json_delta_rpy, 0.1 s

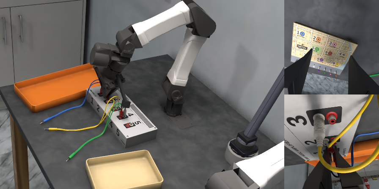R 284 -414 859, 6 -52 -85, 99 10 0, 13. L 398 293 911, 1 -4 -100, -8 100 -4, 75. Camera 886 604 1680, -49 -66 -56, -84 52 13

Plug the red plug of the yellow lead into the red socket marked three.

{"right": {"grip": 0.17}}
